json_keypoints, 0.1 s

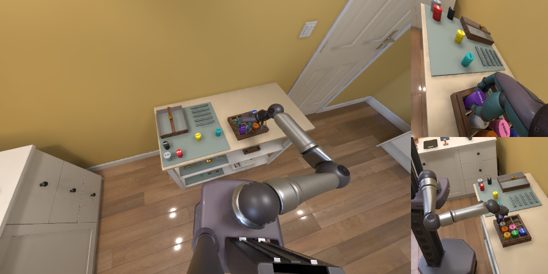R 530 -67 77, -1 2 -100, 44 90 1, 28, tips 15 25 124, 24 68 125, 5 68 124, -10 43 56, -22 42 51. Base. Camera 10 155 812, 51 2 -86, 4 -100 0
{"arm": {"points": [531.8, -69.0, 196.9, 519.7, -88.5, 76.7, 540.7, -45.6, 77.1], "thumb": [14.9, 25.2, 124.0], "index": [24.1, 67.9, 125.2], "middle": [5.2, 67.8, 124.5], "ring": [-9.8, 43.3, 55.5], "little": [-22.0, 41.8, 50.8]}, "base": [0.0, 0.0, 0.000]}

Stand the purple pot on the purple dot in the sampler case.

{"arm": {"points": [531.7, -68.7, 177.3, 523.0, -81.5, 57.2, 537.4, -52.0, 57.5], "thumb": [18.8, 54.8, 113.5], "index": [21.4, 50.4, 119.6], "middle": [5.1, 54.1, 119.4], "ring": [-9.9, 42.6, 55.6], "little": [-21.7, 41.8, 50.8]}, "base": [-0.1, -0.1, 0.000]}
